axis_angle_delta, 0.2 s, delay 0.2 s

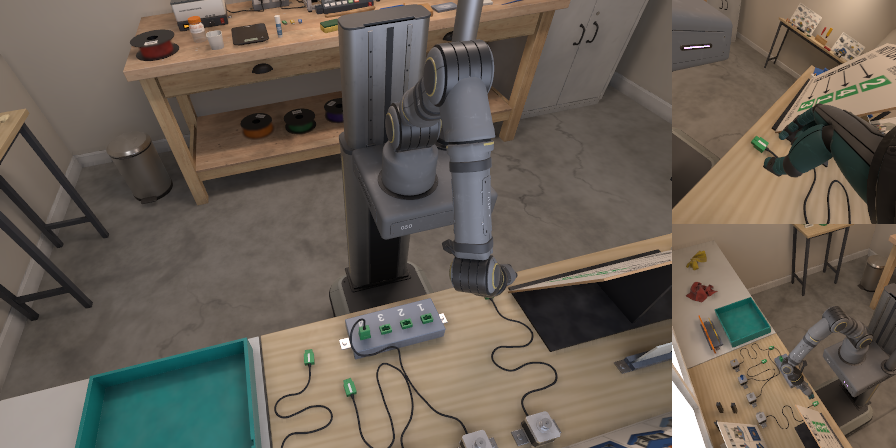R 364 67 89, -29 -2 -96, -4 100 0, 20, tips 13 17 104, 13 61 105, 6 36 62. Base. Camera 742 -302 783, -67 11 -73, 23 97 -7

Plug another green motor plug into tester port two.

position: 0.6 2.5 -4.0; rotation: -0.01 1.00 -0.03 9.1; gripper: 2.0; thumb: 0.0 0.0 -0.1; index: 0.0 0.0 0.0; middle: 0.0 0.0 -0.1
base: 0.0 0.0 0.0
